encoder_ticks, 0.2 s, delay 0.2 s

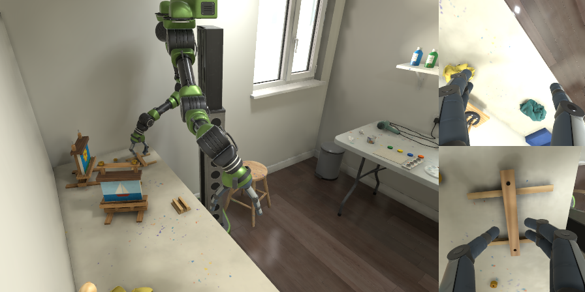R joints -29 -21 93 -15 -34 -158, 340 -94 65, 1 0 -100, -96 -28 0, 42, tips 0 -30 146, 12 29 146, -12 29 147. L joints 88 50 51 -36 -80 -116, 41 919 381, 0 4 -100, -88 48 2, 126, tips 0 75 145, 12 -74 147, -12 -74 147. Torso joints 811. Base. Camera 284 1533 955, -26 -84 -47, -96 28 1
1718,1812,3106,1876,1666,253,42,0,-30,146,12,29,146,-12,29,147,3050,2614,2625,1640,1138,728,126,0,75,145,12,-74,147,-12,-74,147,811,0,0,2048

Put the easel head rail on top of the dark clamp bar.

1719,1827,3061,1868,1690,263,30,0,-24,144,12,26,146,-12,25,146,3050,2614,2625,1640,1139,728,126,0,75,145,12,-74,147,-12,-74,147,810,0,0,2048
